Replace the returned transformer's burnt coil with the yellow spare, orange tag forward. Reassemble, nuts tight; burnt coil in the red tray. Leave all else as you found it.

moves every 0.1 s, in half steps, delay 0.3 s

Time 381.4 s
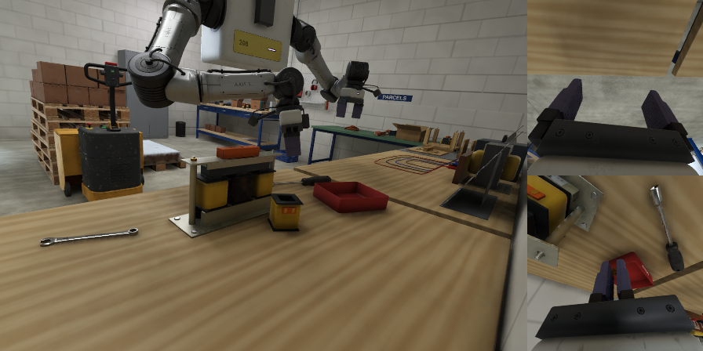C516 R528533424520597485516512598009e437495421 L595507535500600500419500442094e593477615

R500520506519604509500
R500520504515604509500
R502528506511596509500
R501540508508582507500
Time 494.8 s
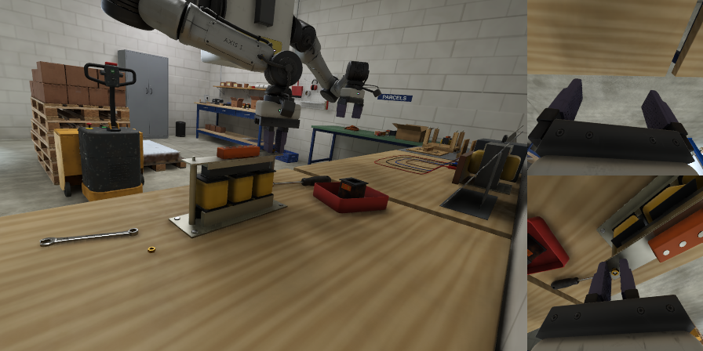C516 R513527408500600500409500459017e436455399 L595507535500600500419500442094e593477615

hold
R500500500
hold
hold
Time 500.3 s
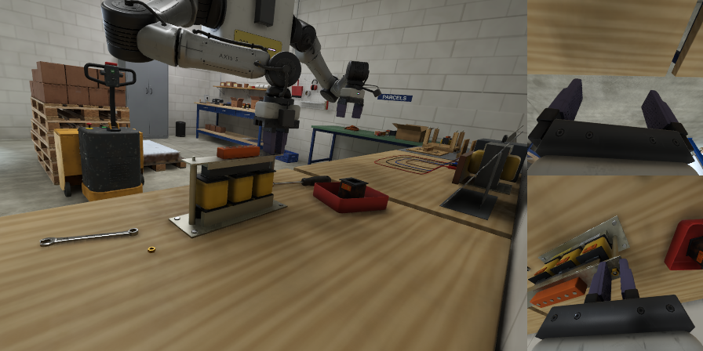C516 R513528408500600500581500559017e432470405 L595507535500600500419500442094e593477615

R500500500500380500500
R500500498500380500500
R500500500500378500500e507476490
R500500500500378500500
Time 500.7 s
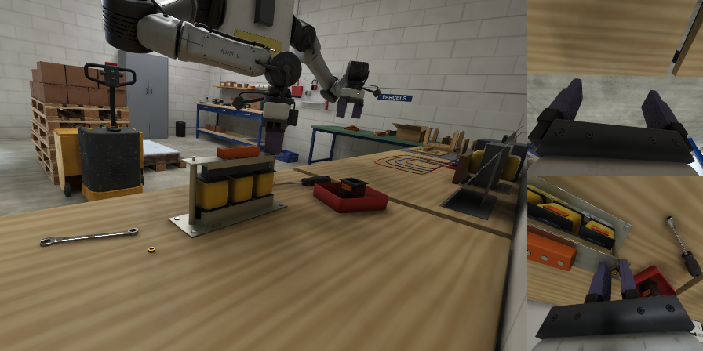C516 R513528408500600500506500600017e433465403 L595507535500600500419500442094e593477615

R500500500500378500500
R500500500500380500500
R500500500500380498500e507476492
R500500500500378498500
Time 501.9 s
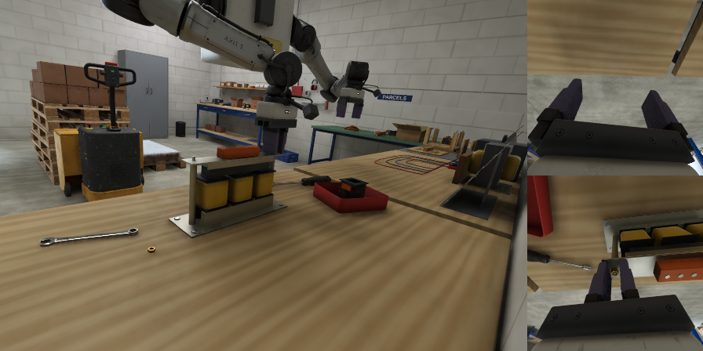C516 R513528408500600500443500418017e437453398 L595507535500600500419500442094e593477615

hold
R500500500500508500500
R500500500500548500500
R500500500500592500500
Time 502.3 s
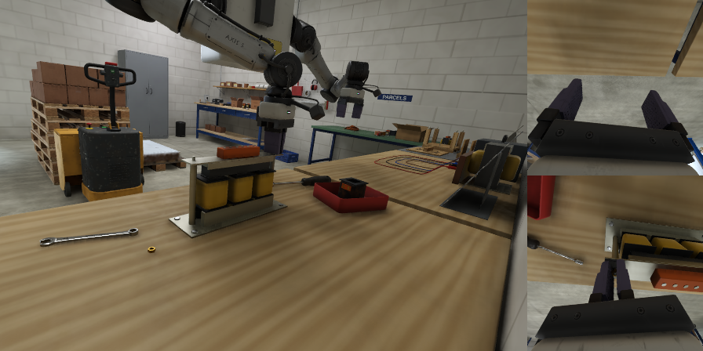C516 R513528408500600500454500411009e437452398 L595507535500600500419500442094e593477615

R500500500500616500500
R500500500500620500500
R500500500500622500500
R500500500500622500500e496516506
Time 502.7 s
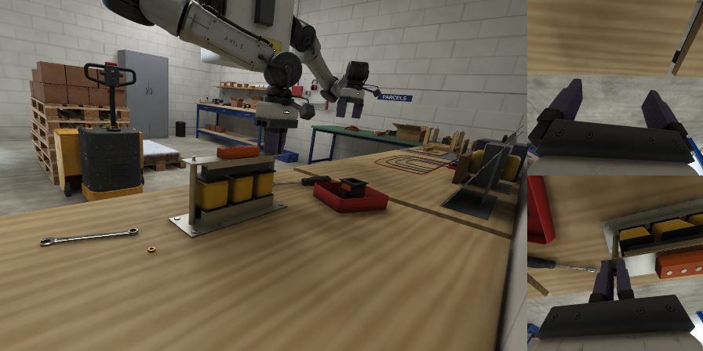C516 R513528408500600500421500439009e437453398 L595507535500600500419500442094e593477615

R500500500500622500500
R500500500500620500500
R500500500500620500500
R500500500500620500500
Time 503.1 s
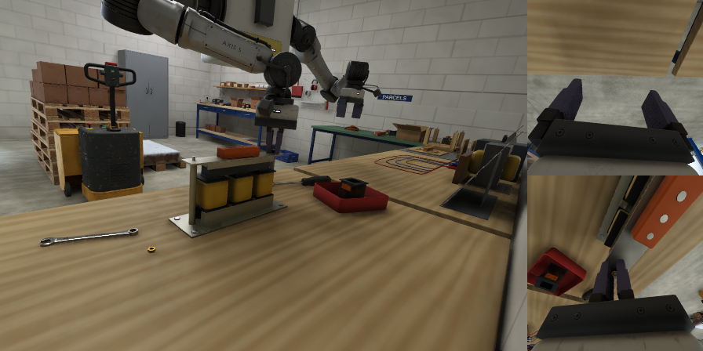C516 R513528408500600500402500522009e435458400 L595507535500600500419500442094e593477615

R500500500500622500500e496518506
R500500500502622500500
R500500500502622500500
R500500500500622500500
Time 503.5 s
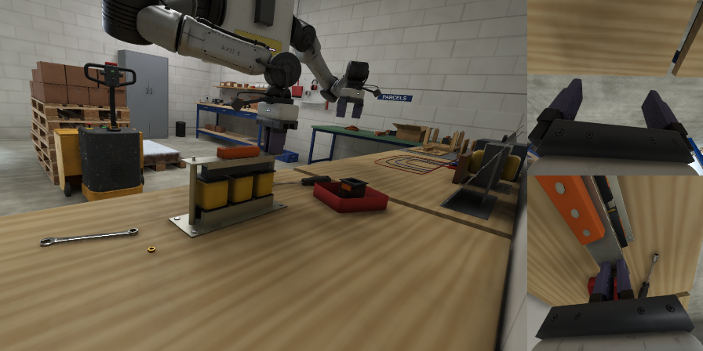C516 R513528408500600500454500589009e433462401 L595507535500600500419500442094e593477615

R500500498500622500500e497520510
R500500498500622500500
R500500498500622500500
R500500498500622500500
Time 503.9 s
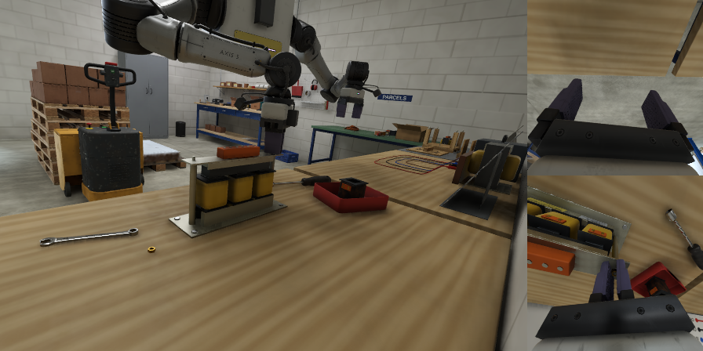C516 R513528408500600500538500592009e432467403 L595507535500600500419500442094e594477615

R500500498500620500500e497522512
R500500498500620500500
R500500498500622500500
R500500498500622500500
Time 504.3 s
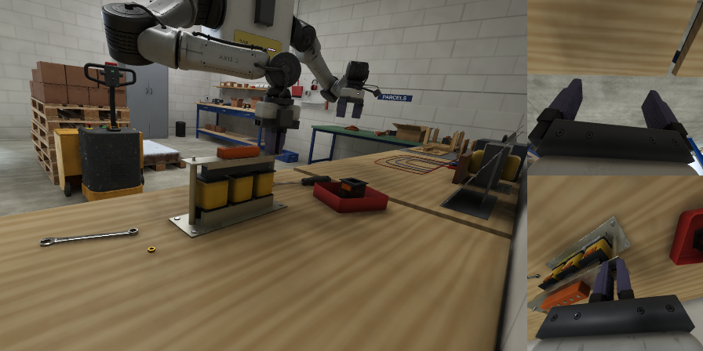C516 R513528408500600500592500539009e431472406 L595507535500600500419500442094e593477615

R500500498500620500500e499524514
R500500498500614500500
R500500498500574500500
R500500498500530500500
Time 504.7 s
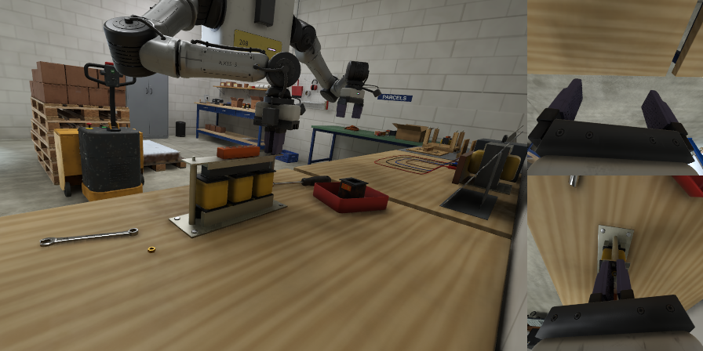C516 R513528408500600500584500446009e431477409 L595507535500600500419500442094e593477615

hold
hold
R500500498500500500510
R500500498500500500508
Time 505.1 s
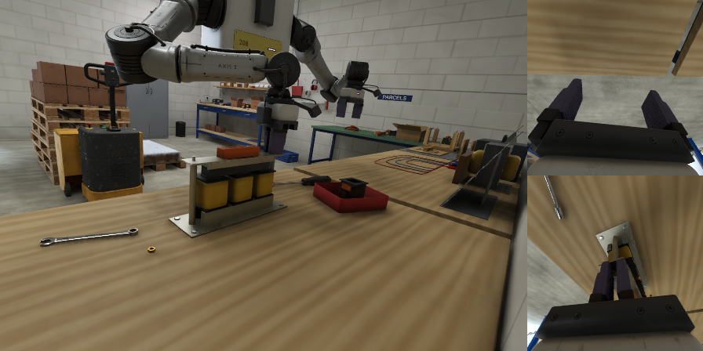C516 R513528408500600500553500415009e431481411 L595507535500600500419500442094e593477615

hold
R500500500
R500500502500490500500
R500500502500450500500
R500500500500406500500
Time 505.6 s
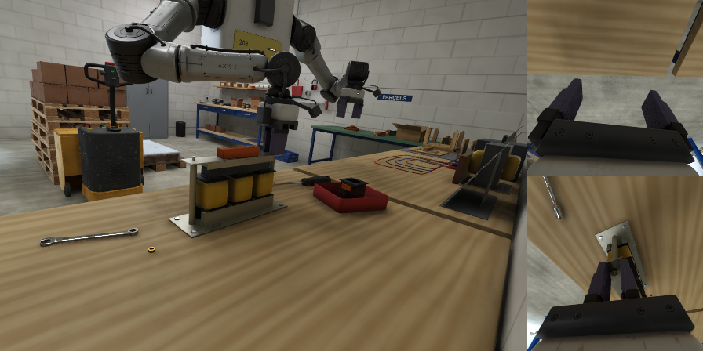C516 R513528407500600500553500415019e431481411 L595507535500600500419500442094e593477615

R500500500500384500500e499468480
R500500500500380500500
R498500500500378500500
R500500500500378500500
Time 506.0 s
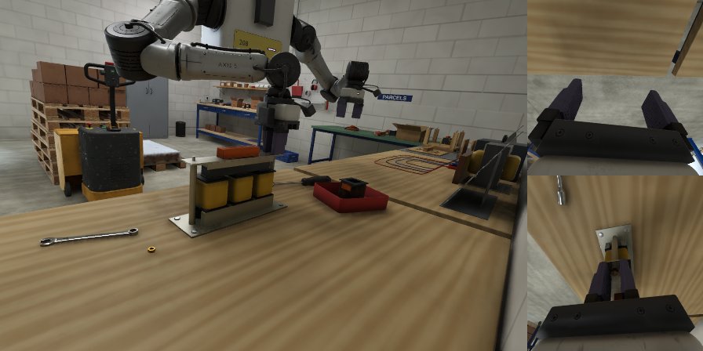C516 R513528408500600500578500438017e431479409 L595507535500600500419500442094e593477615

R500500500500380500500
R500500500500380500500e505472486
R500500500500378500500
R500500500500378500500
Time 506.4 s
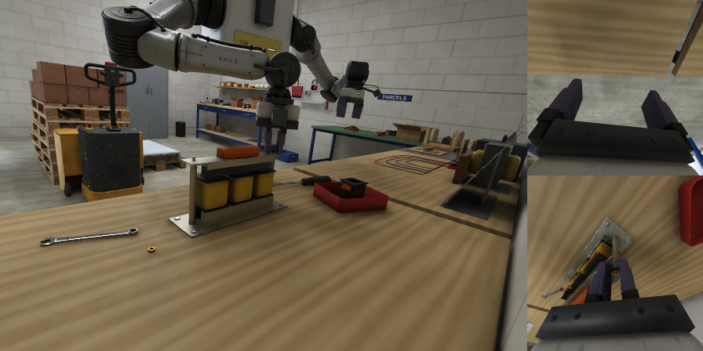C516 R513528408500600500598500520017e431473406 L595507535500600500419500442094e593477615

R500500500500380500500
R500500500500380500500e507474488
R500498500500378500500
R500498498500378500500
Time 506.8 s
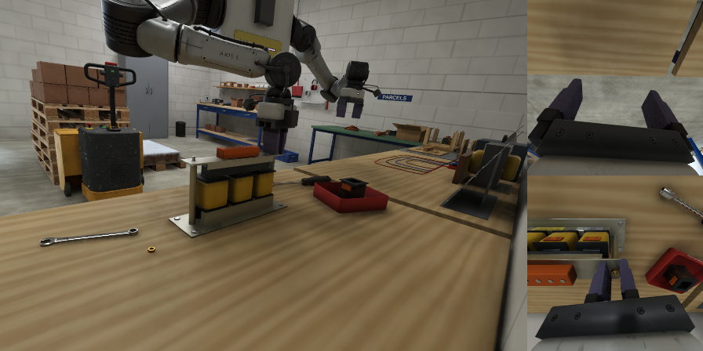C516 R513528408500600500548500588017e432468404 L595507535500600500419500442094e593477615

R500500500500380500500
R500500500500380500500
R500500500500380500500e509474491
R500500500500378500500
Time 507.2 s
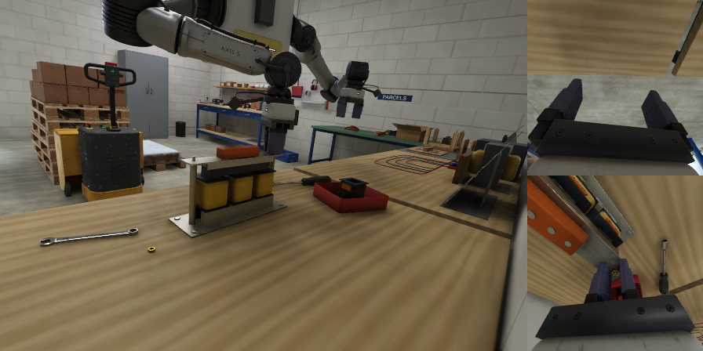C516 R513528408500600500464500593017e433463401 L595507535500600500419500442094e593477615

R500498500500378500500
R500498500500380500500
R500500500500378500500
R502500500500378500500e509476493
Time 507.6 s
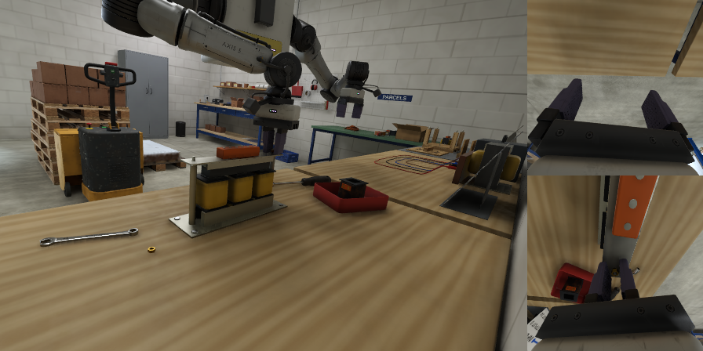C516 R513528408500600500405500532017e435458400 L595507535500600500419500442094e593477615

R500500500500378500500
R500498500500386498483
R500500500500428498500
R500500500500472500500
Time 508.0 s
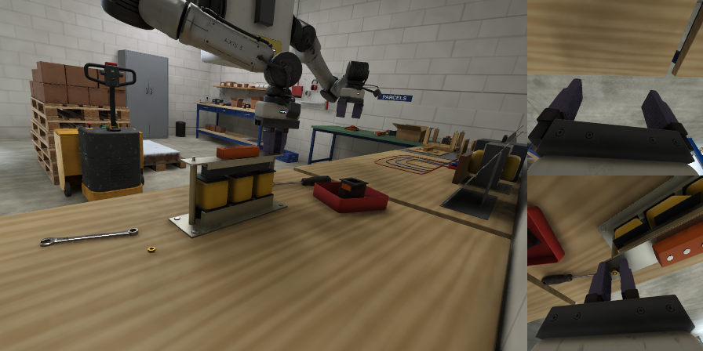C516 R513528408500600500415500448017e436454398 L595507535500600500419500442094e593477615

hold
hold
hold
hold
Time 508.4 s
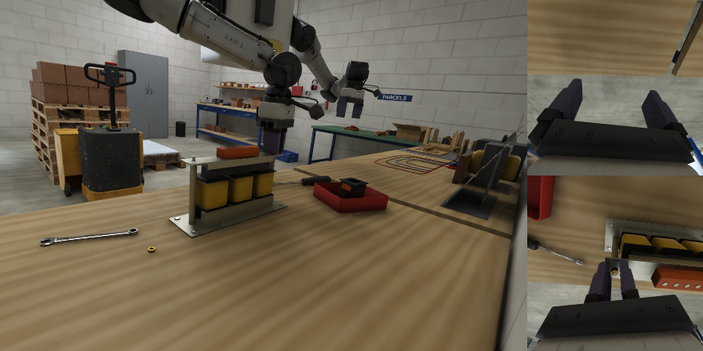C516 R513528408500600500454500411017e437452398 L595507535500600500419500442094e593477615

hold
hold
hold
R500500500500508500500
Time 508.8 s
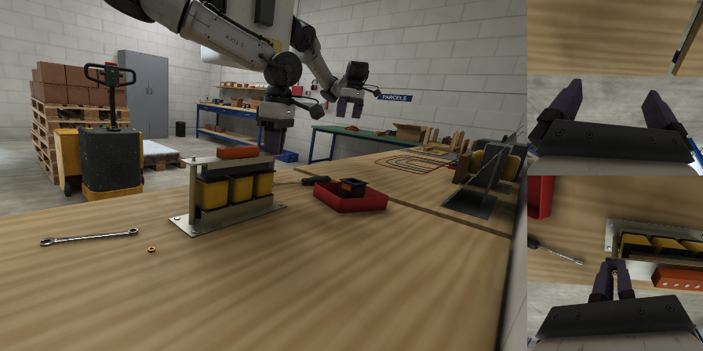C516 R513528408500600500454500411010e437452398 L595507535500600500419500442094e593477615

R500500500500548500500
R500500500500592500500
R500500500500616500500e494514504
R500500500500620500500
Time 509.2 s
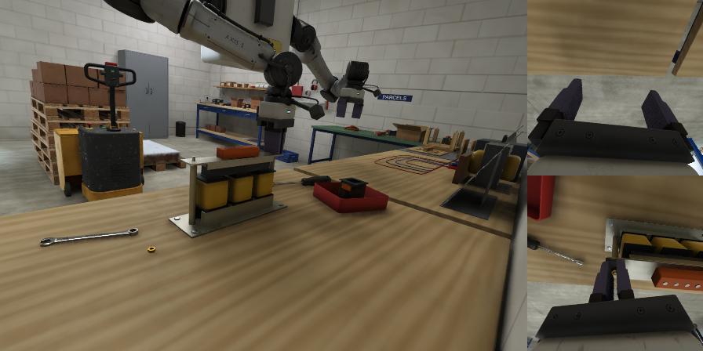C516 R513528408500600500452500412009e437452398 L595507535500600500419500442094e593477615

R500500500500620500500
R500502500500620500500
R500502500500622500500
R500502500500622500500e496516506
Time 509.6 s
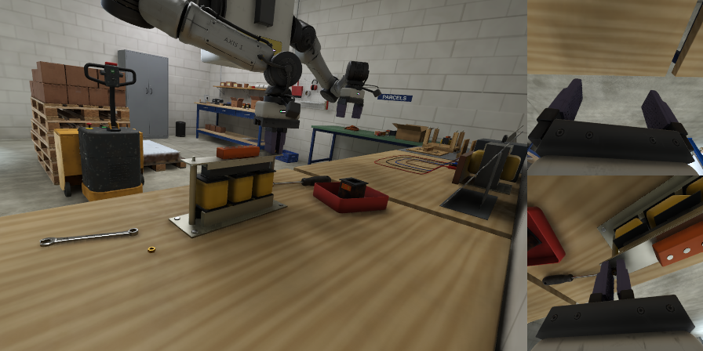C516 R513528408500600500405500468009e436455399 L595507535500600500419500442094e593477615

R500502500500620500500
R500502500500622500500
R500502500500622500500
R500502500500622500500
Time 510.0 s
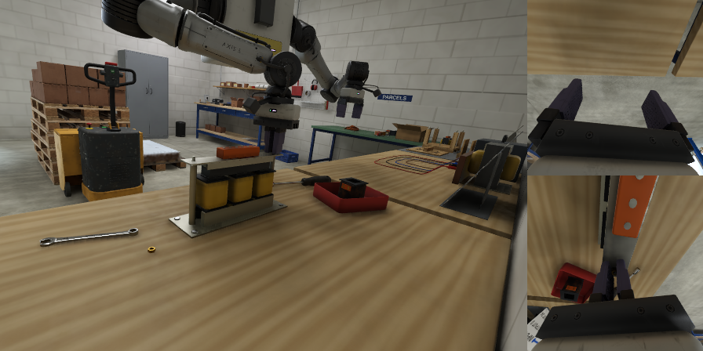C516 R513528408500600500415500552009e434459400 L595507535500600500419500442094e593477615

R500502500500620500500e495520508
R500502500500622500500
R500502498500622500500
R500502498500622498500
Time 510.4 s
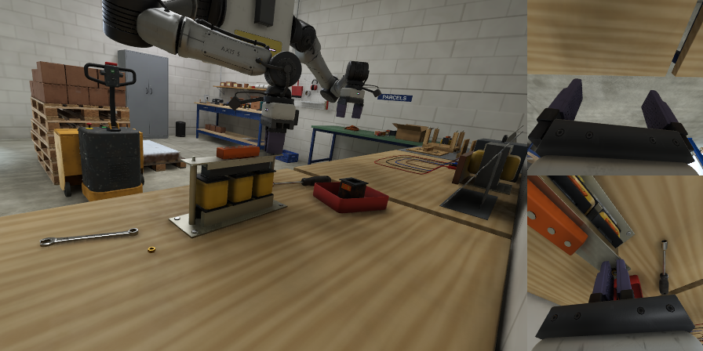C516 R513528408500600500474500597009e433464402 L595507535500600500419500442094e593477615

R500502498500620498500e495522512
R500502498500620500500
R500502498500622500500
R500502498500622500500
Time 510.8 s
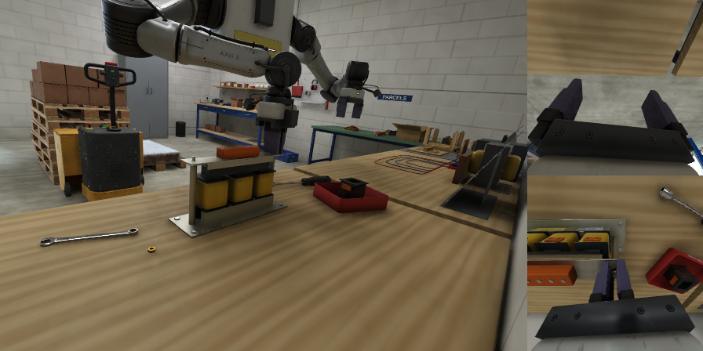C516 R513528408500600500566500575009e432469404 L595507535500600500419500442094e593477615

R500502498500622500500e499524512
R500502498500620500500
R500502498500620500500
R500502498500614500500
